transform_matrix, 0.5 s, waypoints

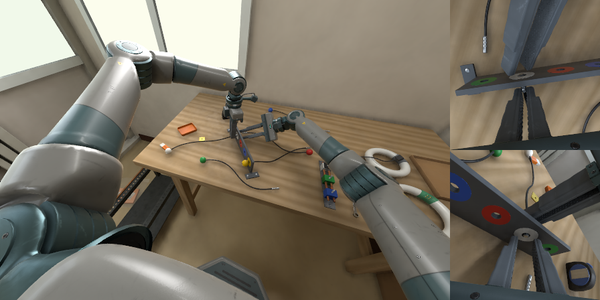R 711 191 47, -13 86 -49, 61 46 64, 25. L 677 233 56, 0 0 -100, -80 -60 0, 8. Camera 130 34 556, 63 28 -73, 40 -92 0
right matrix: -0.779 0.613 -0.132 0.711 0.219 0.463 0.859 0.191 0.588 0.640 -0.495 0.047; gripper: 0.025
left matrix: 0.602 -0.798 -0.004 0.677 -0.798 -0.602 0.001 0.233 -0.003 0.002 -1.000 0.056; gripper: 0.008

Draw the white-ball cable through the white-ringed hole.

right matrix: -0.779 0.613 -0.133 0.709 0.218 0.463 0.859 0.192 0.588 0.640 -0.495 0.047
left matrix: 0.602 -0.799 -0.003 0.684 -0.799 -0.602 0.001 0.224 -0.003 0.002 -1.000 0.056; gripper: 0.000
